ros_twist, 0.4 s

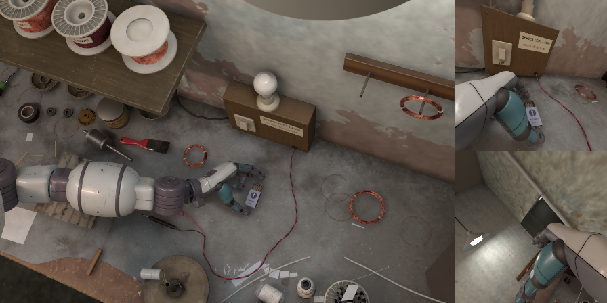R 610 -64 791, -10 98 -17, 97 13 21, 119, tips 21 -14 152, 30 130 154, 6 130 155. L 538 612 18, 66 -28 -70, -39 -92 0, 61, tips 22 -2 153, 22 -114 155, 8 -54 93. Camera 669 187 1417, -13 37 -92, 99 0 -14

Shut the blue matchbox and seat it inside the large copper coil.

right_twist: {linear: {x: 0.000, y: 0.000, z: 0.000}, angular: {x: 0.00, y: 0.00, z: 0.00}}
right_gripper: {position: 0.119}
right_thumb: {thumb_x: 0.000, thumb_y: 0.000, thumb_z: 0.000}
right_index: {index_x: 0.000, index_y: 0.000, index_z: 0.000}
right_middle: {middle_x: 0.000, middle_y: 0.000, middle_z: 0.000}
left_twist: {linear: {x: 0.000, y: 0.000, z: 0.000}, angular: {x: 0.00, y: 0.00, z: 0.00}}
left_gripper: {position: 0.053}
left_thumb: {thumb_x: -0.001, thumb_y: -0.012, thumb_z: 0.001}
left_index: {index_x: 0.000, index_y: 0.016, index_z: 0.000}
left_middle: {middle_x: 0.000, middle_y: 0.000, middle_z: 0.000}
